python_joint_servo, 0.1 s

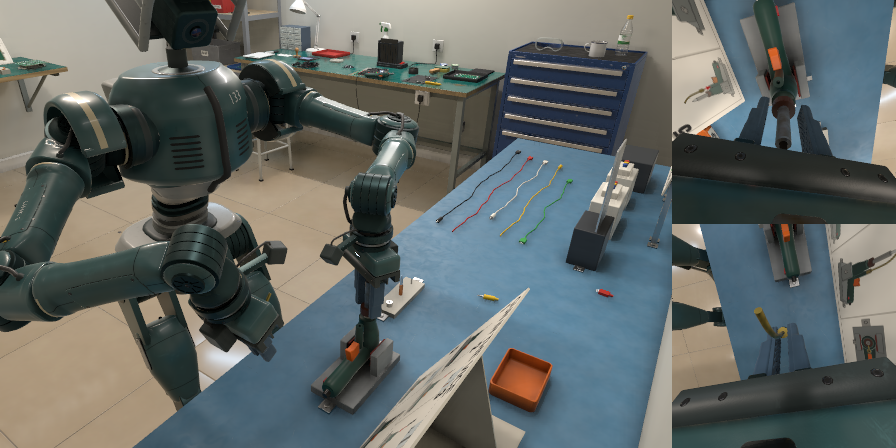R joints 64 43 -50 87 -89 97 -59, 508 -204 992, -5 41 -91, 99 13 1, 11. L joints 83 14 -84 77 -98 92 -47, 508 26 944, 0 0 -100, -94 33 0, 36. Torso joints 405. Base. Camera 954 -526 1477, -61 64 -47, 73 69 0
right.servo_j([1.118, 0.754, -0.867, 1.512, -1.557, 1.700, -1.036])
right.gripper.move(0.011)
left.servo_j([1.444, 0.244, -1.474, 1.349, -1.704, 1.606, -0.812])
left.gripper.move(0.036)
torso.move(0.405)
base.move(0.000, 0.000, 0.000)

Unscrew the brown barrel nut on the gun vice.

right.gripper.move(0.000)
left.servo_j([1.456, 0.244, -1.492, 1.347, -1.688, 1.595, -1.294])
